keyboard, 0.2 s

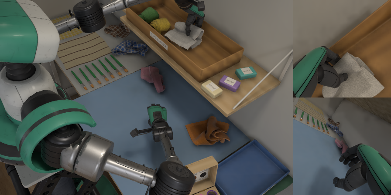R 31 982 749, -5 91 41, -10 -41 91, 44, tips 15 17 124, 21 76 126, 4 77 126, -13 77 122, -27 79 110. L 187 679 963, -14 99 -8, -82 -16 -55, 8, tips 14 -37 124, 21 -59 126, 4 -60 126, -12 -54 122, -27 -56 109. Base. Camera 1092, 1 75 67, 100 -1 0

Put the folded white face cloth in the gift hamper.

L> d2 r2 w1 z10 thumb -1 13 3 index 0 -9 2 middle 0 -6 1 ring 0 -7 0 little 0 -5 0
